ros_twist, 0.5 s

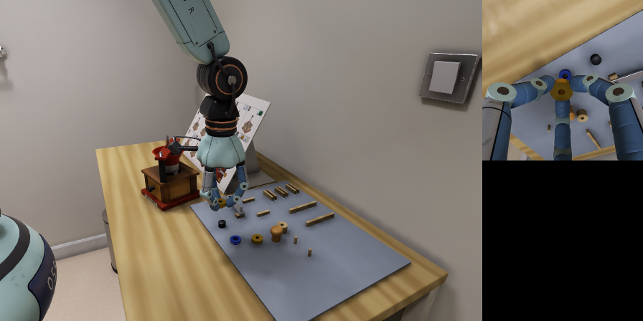R 421 -12 116, -1 0 -100, 85 53 0, 19, tips 0 -18 146, 15 8 146, -15 9 146. Base. Camera 210 -494 428, 43 81 -39, 89 -46 3

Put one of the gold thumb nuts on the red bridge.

twist: {linear: {x: -0.066, y: 0.190, z: 0.099}, angular: {x: -0.01, y: 0.02, z: 0.66}}
gripper: {position: 0.005}
thumb: {thumb_x: 0.000, thumb_y: 0.000, thumb_z: 0.000}
index: {index_x: 0.000, index_y: 0.000, index_z: 0.000}
middle: {middle_x: -0.002, middle_y: -0.001, middle_z: 0.002}
cmd_vel: {linear: {x: 0.000, y: 0.000}, angular: {z: 0.000}}
